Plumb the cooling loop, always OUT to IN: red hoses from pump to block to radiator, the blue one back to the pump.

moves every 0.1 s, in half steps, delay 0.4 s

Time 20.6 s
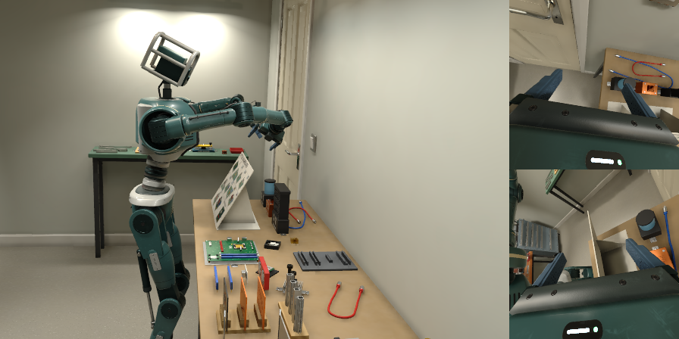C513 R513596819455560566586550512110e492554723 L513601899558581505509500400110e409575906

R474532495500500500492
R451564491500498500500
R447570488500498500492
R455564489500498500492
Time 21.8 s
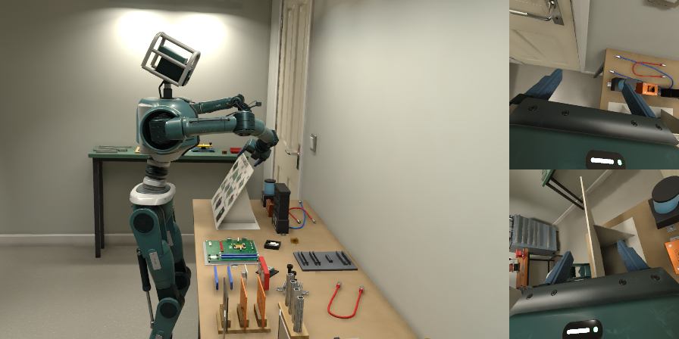C513 R498618817455560566586550513078e494561716 L513601899558581505509500400110e409575907

R500500500500500500492
R500500500500500500492
R500500500500500500492
R500500500500500500492
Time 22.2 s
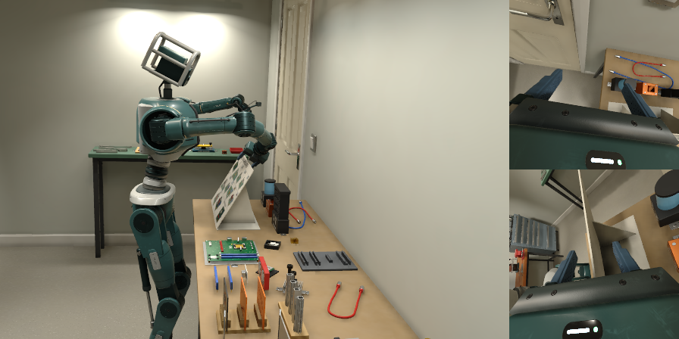C513 R497620817455560566586550513062e495562716 L513601900558581505509500400110e409575907

R500500500500500500492
R500500500500500500492
R500500500500500500492
R500500500500500500492
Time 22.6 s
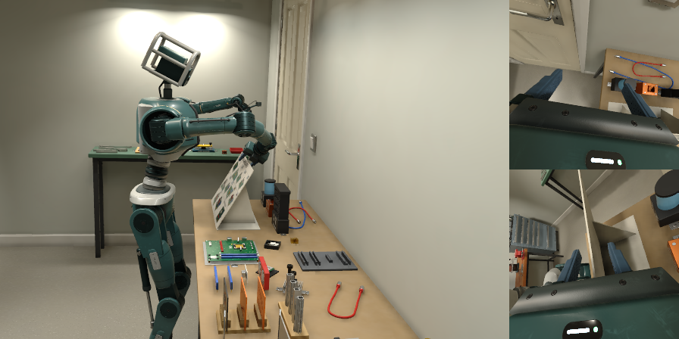C513 R497620817455560566586550513046e495562715 L513601900558581505509500400110e410575907

R500500500500500500492
R500500500500500500492
R500500500500500500492
R500500500500500500492
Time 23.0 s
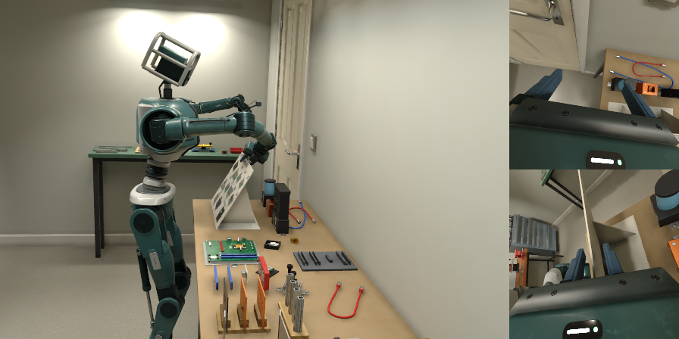C513 R497620817455560566586550513030e495562715 L513601900558581505509500400110e410575907

R500500500500500500492
R500500500500500500494
R500500500500500500497
R500500500500500500497
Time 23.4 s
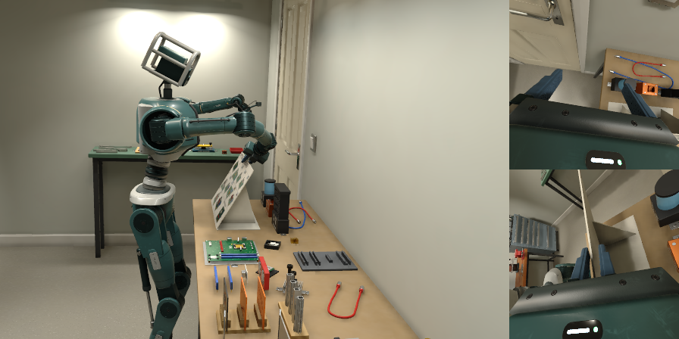C513 R497620817455560566586550513014e495562715 L513601900558581505509500400110e410575907

hold
hold
R500500500500498500497
hold
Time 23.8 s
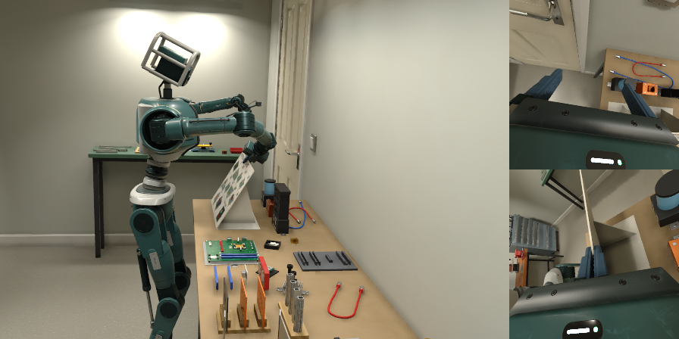C513 R497620817455560566586550513003e495562715 L513601899558581505509500400110e410575907

R500500500500500502500
hold
R500492498
R498456489
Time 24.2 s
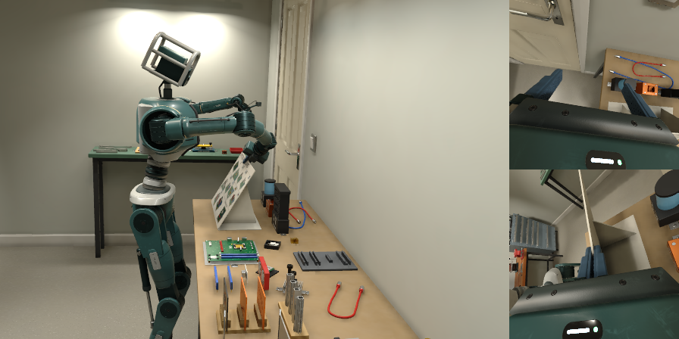C513 R497620817455560566586549514003e495562716 L513601900558581505509500400110e410575907

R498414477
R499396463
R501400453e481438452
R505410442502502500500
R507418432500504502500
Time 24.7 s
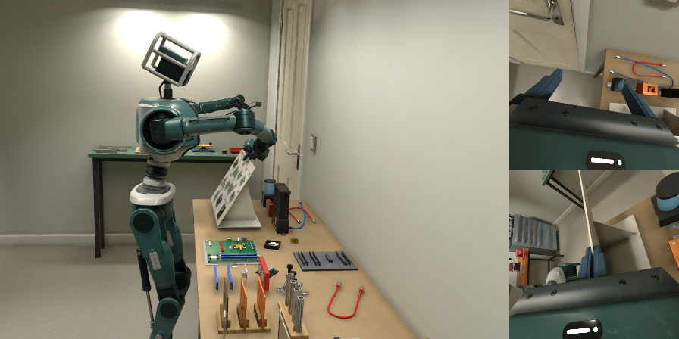C513 R496614815455560566586550513003e494560714 L513601900558581505509500400110e410575907

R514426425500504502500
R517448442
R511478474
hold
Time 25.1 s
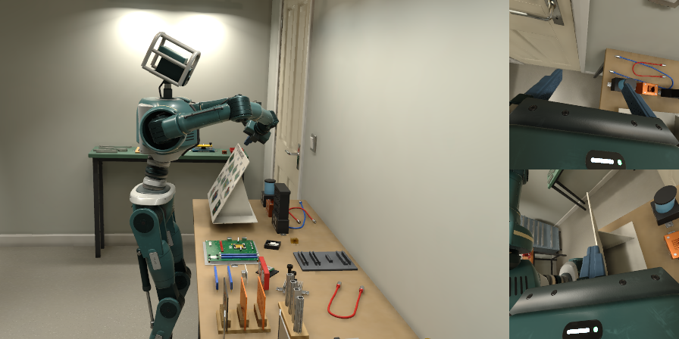C513 R497593804456560567586549513000e490546703 L513601900558581505509500400110e409575907

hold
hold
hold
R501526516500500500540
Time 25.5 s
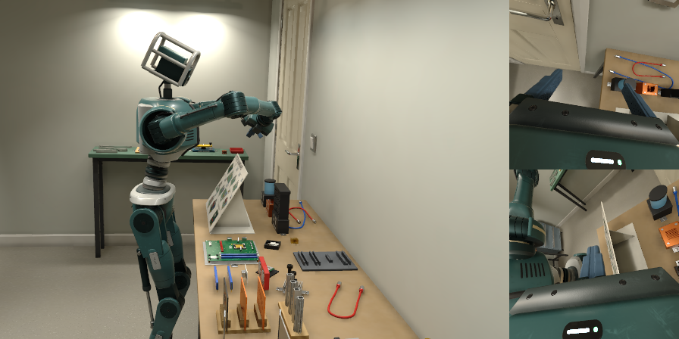C513 R499584794456560567586550511000e486542693 L513601899558581505509500400110e409575907

R504554535500500500540
R504566543500498500540
R502564541500498500534
R496564534
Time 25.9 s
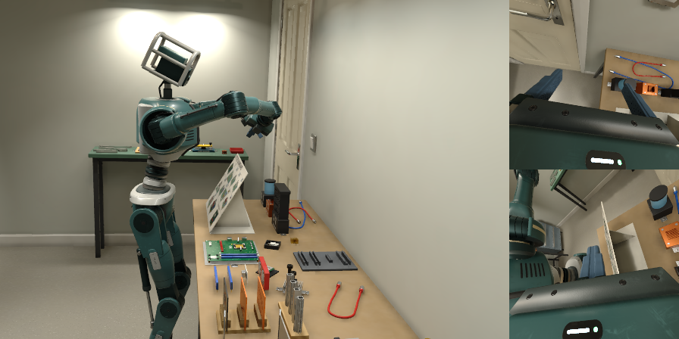C513 R499584794456560567586550511000e486542693 L513601899558581505509500400110e409575907

R489564524
R481560513e506518511
R473556501e504516501
R470548496
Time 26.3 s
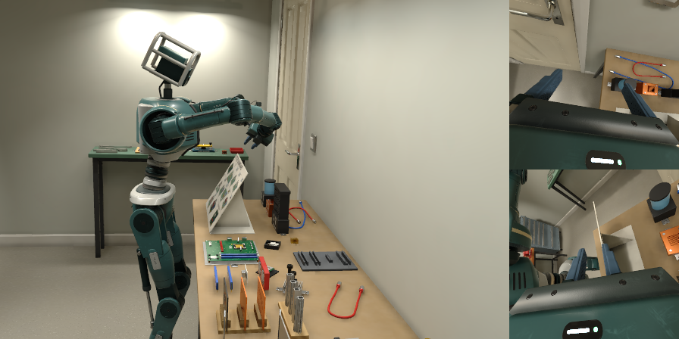C513 R500598803455560566586550512034e491549701 L513601900558581505509500400110e410575907

R472544495
R474544495
R478540496
R486524497
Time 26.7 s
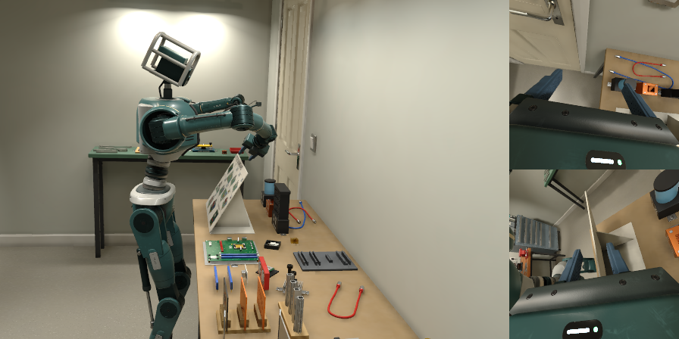C513 R495611806455560567586550512045e492555704 L513601900558581505509500400110e410575907

hold
hold
R500498500500500500492
hold
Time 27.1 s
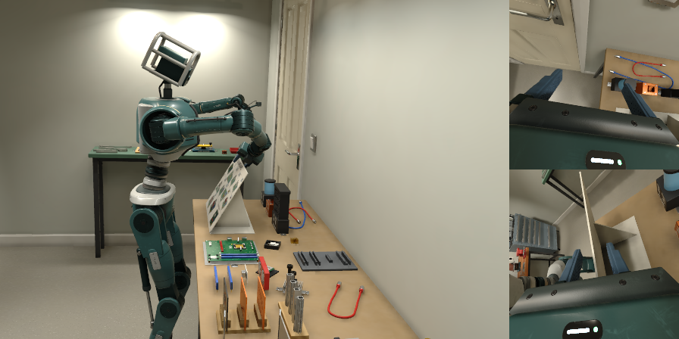C513 R490620805456560567586550512045e493559702 L513601900558581505509500400110e409575907

hold
R500500500500500500492
hold
R500500500500500500492
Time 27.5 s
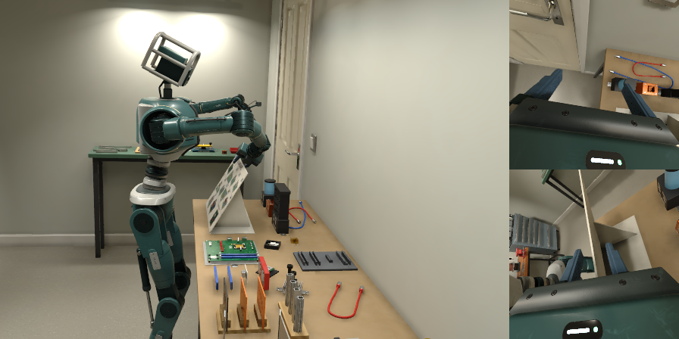C513 R490620805456560567586550512038e493560702 L513601900558581505509500400110e409575907

hold
R500500500500500500492
hold
R500500500500500500495
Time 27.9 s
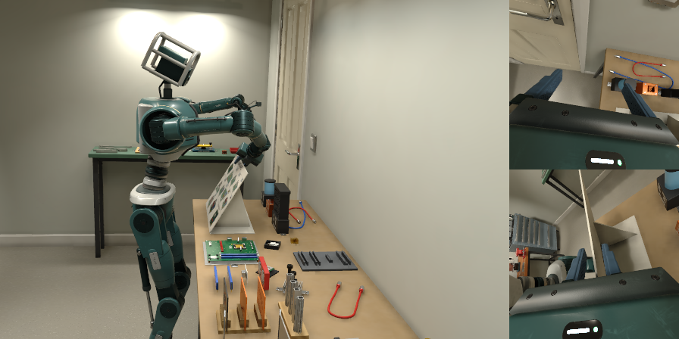C513 R490620805456560567586550512025e493560702 L513601900558581505509500400110e409575907

hold
R500500500500500500497
hold
hold
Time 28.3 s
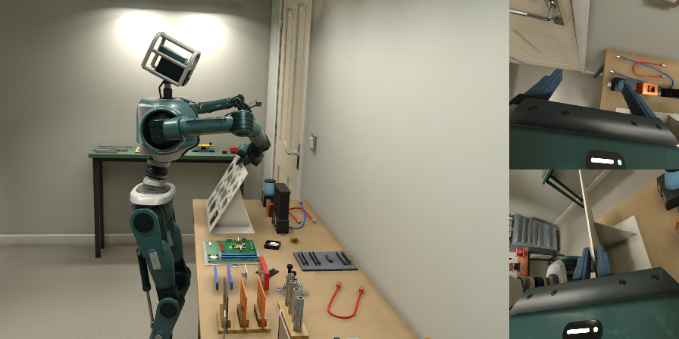C513 R490620805456560567586550512009e493560702 L513601900558581505509500400110e409575907

hold
R500500500500500502497
hold
hold
R498456487
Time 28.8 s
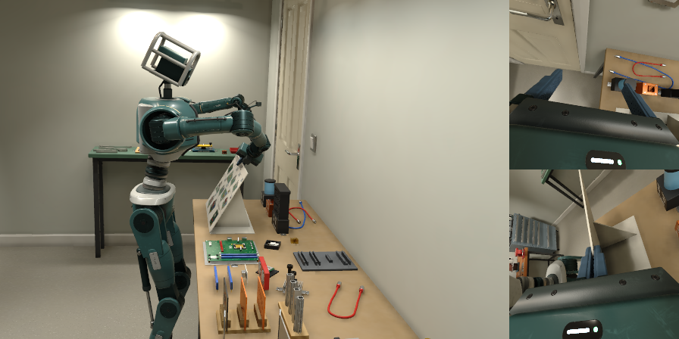C513 R490620805456560567586550512003e493559702 L513601900558581505509500400110e409575907

R497410475
R499392463e473430458
R501400451500500500500e468440451
R505406440e464454440
R509416430e463464438
R518422426
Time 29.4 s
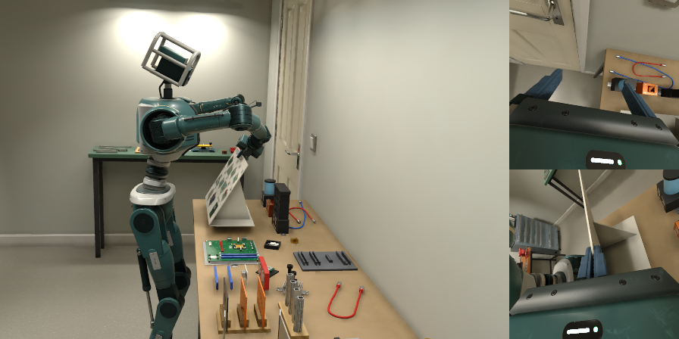C513 R490608801456560566586550512003e491554699 L513601900558581505509500400110e410575907

R530424426500502502500
R546430429500504500500
R556434429502506500500 L503504494500502500460
R560438430502506500500 L524514462500506500460
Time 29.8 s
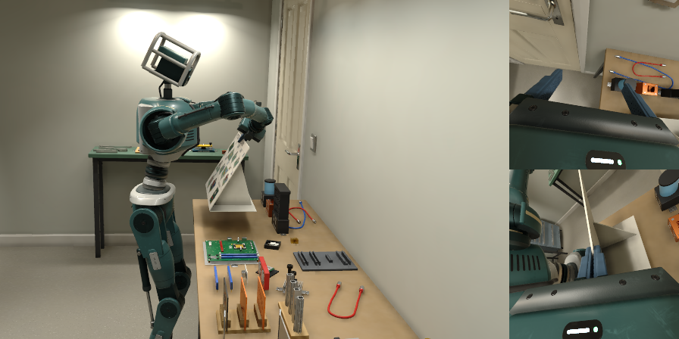C513 R491589787456561566586550512003e484542687 L513601899558581505509500400110e410575907

R562444428502506500500 L544524427500512502460
R564456420502508500500e485496481 L555530413500516502460
R561470414500512502500 L554532410500518500460
R554484406500516502500 L552530410500518500460
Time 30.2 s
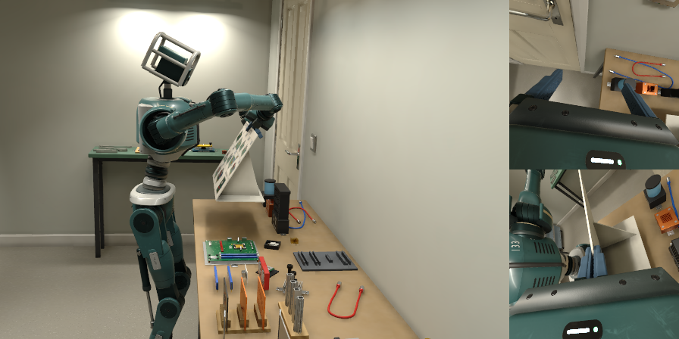C513 R501574771458561568586550509003e477539677 L514601898559581505508500400104e410575907

R551496402500516500500 L554530410500518500467
R545504401502516500500 L554530410500518502500
R541504400500518502500e477512469 L554530410500516502500
R532502396500520502500e471508468 L553530412500516500500e583482471
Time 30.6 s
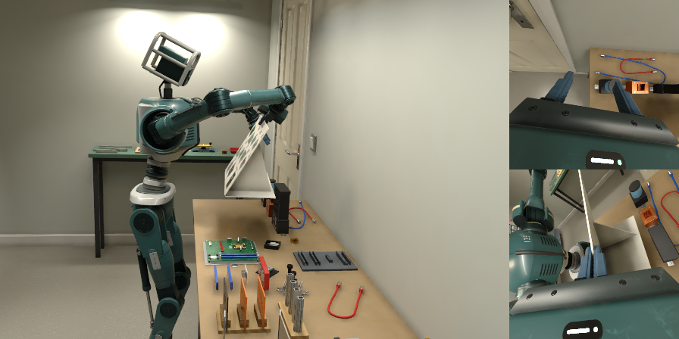C513 R513565753463561570587550503003e474539672 L526608879558581498496500400068e422570907

R524500395500522500500e468512463 L553532414498518500500
R518502392500524500500e467516461 L554538417498520500500
R514502393500524500500e466512465 L555548423500520502500
R506502393500524502500 L556560439501514504500
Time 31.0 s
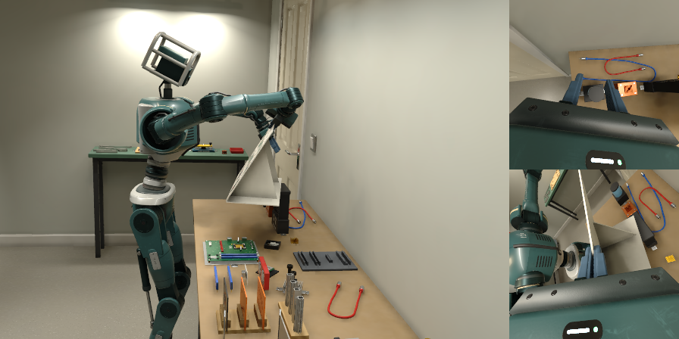C513 R523566731472560575586550492003e469543665 L538614860556582491483500401040e440566904

R496500393500528502500 L557572458502506509500
R486502393500530500500 L552586481504502511500
R479502396500530500500 L545592500504500511500
R475500397502530502500 L535598511503498507500
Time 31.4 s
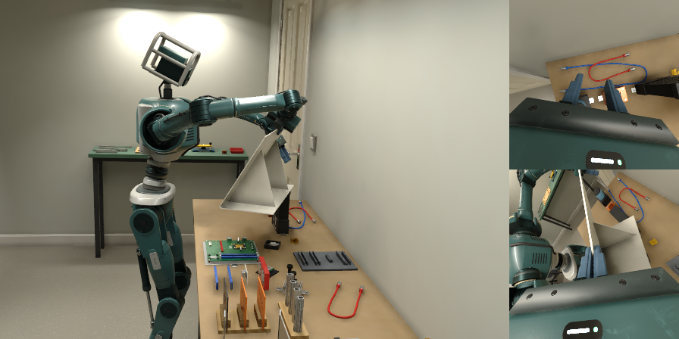C513 R526566707486560579584549477003e462545657 L550624843553583483469500405040e458565895

R475500404502528500500e446518472 L526602511501498504500
R485500440500518500500 L519604508
L513598507
R502498502 L507564505
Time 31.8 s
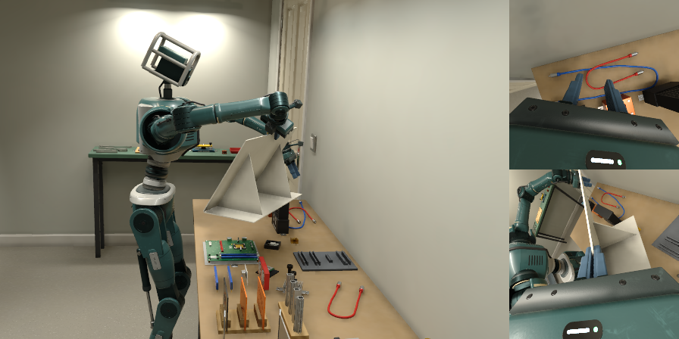C513 R523567684504561579576549458003e450550648 L561643839546587484468500405040e473571884

hold
L500498502
R498498500502500502500
L500500502
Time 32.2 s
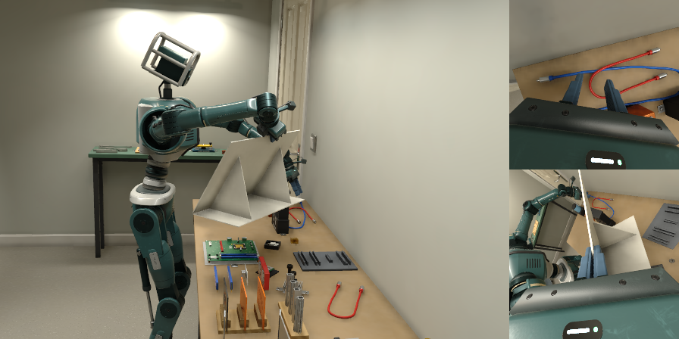C513 R520567673513560579571549450003e442553644 L565664840545588485468500405040e478583876

hold
hold
L500528500501498504484
L500556500502496509500
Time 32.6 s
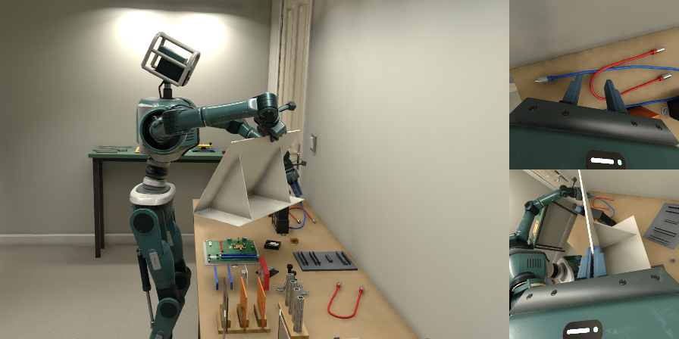C513 R520567673513560579571550450003e442553644 L565665841545588485468500405040e478584875

L500564498502496509500
L502556498503496507500
L500544498
L498530500
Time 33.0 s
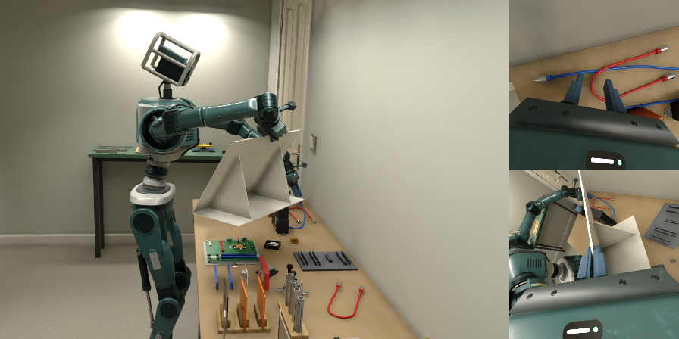C513 R520567673513560579571550450003e442553644 L565669841543589486469500405033e479586874

L500514500
L500504502
hold
hold
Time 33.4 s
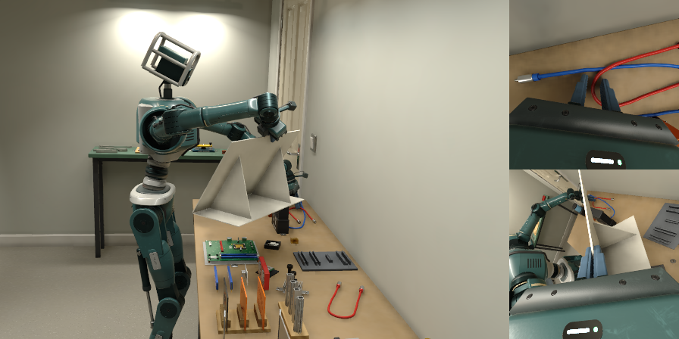C513 R520567673513560579571550450003e442553644 L565680840540591488471500404024e482593867

L500506500
L500508500
hold
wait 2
L500504500500500502495
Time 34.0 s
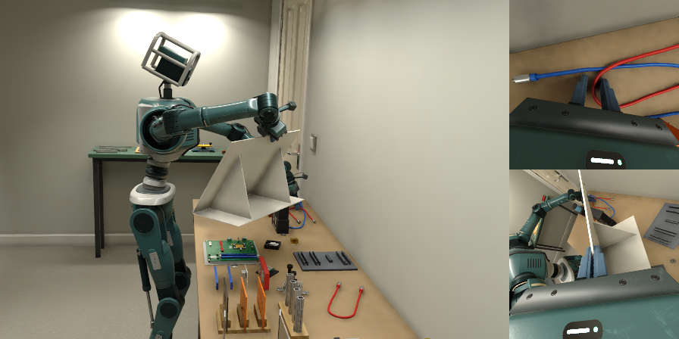C513 R520567673513560579571550451003e442553644 L565681841540591488471500404024e482594866

hold
L500504498498500500495
L499504496498500500495
L499504496500500500495
L499504496500502502495
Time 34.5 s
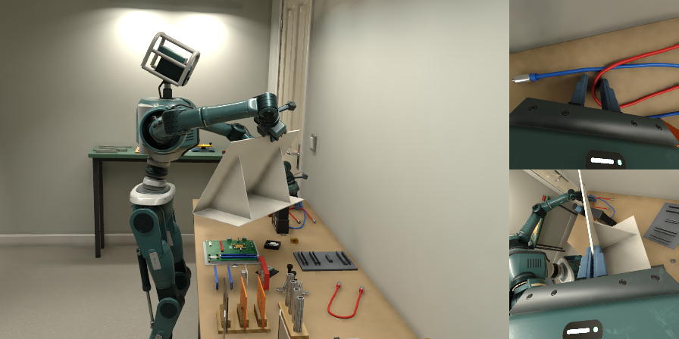C513 R520567673513560579571550451003e442553644 L566681841540591489471501404021e482594866

L499504494498502502497
L499504496498500500497
hold
hold
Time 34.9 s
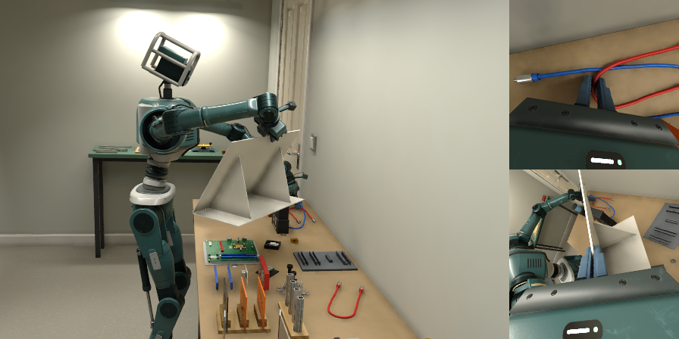C513 R520567673513560579571550450003e442553644 L566681841540591489472501404012e482594866

hold
L499504496500500502497
hold
hold
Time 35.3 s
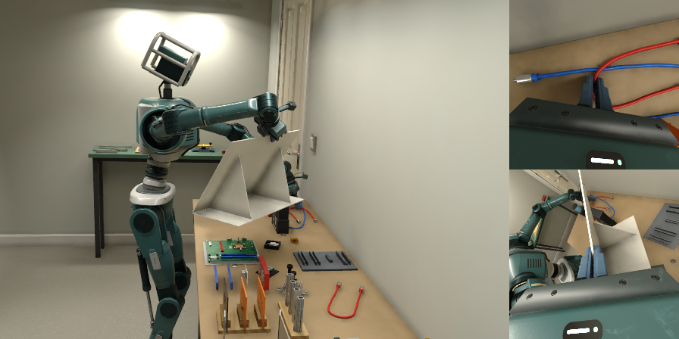C513 R520567673513560579571550450003e442553644 L566681841540591489472500404006e481594866

L499468496e502472513
L499432494498502500500
L501406496498506498500
L495404493498512498500
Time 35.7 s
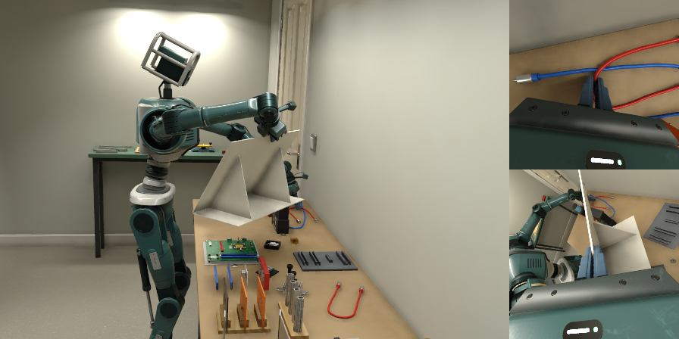C513 R520567673513560579571550450003e442553644 L566681841540591489472501404006e482594866

L494400489497518495500
L493398484497524495500
L491398482497526493500
L492402480497524493500
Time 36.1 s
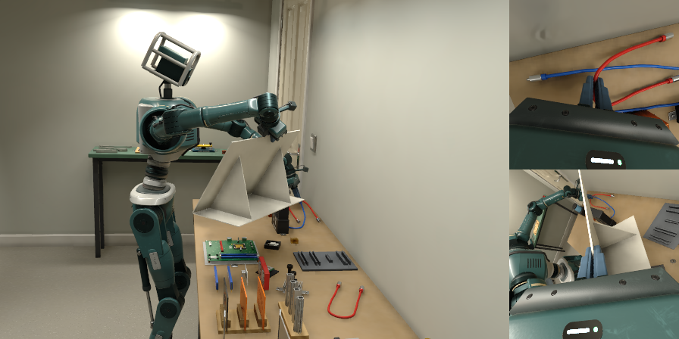C513 R520567673513560579571550451003e442553644 L565669840540591487470500405006e481586871

L490408478497524495500
Re502502500 L490414478497524495500e489466514
L490418478495524495500
L488418477495524495500
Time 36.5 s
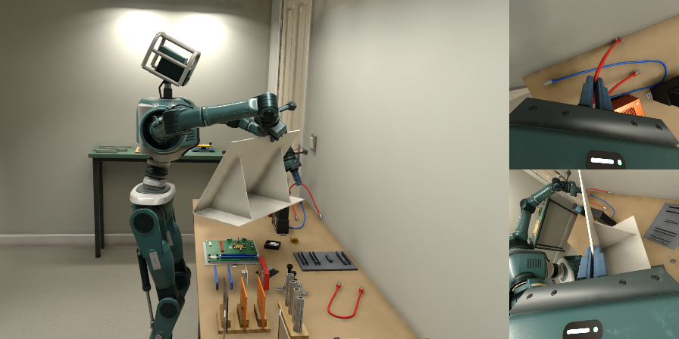C513 R520567673513560579571550451003e442553644 L564647837541589479455500411006e477576879

L491412482496520497500
L494406487496514497500
L496402491498512498500
L495398495498510498500
